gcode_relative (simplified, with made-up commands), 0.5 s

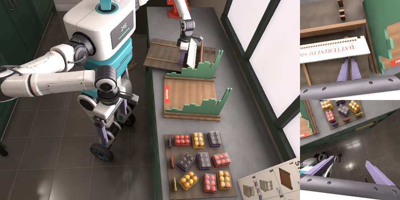R 320 -391 1094, 0 0 -100, 0 -100 0, 128. L 369 313 864, 2 -9 -100, 23 -97 9, 11. Base. Camera 606 -736 1816, -24 57 -79, 90 43 4

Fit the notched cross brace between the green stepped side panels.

T2 G91 G1 X-2.9 Y13.3 Z2.0 A-0.5 B-0.2 C0.0 S0.0
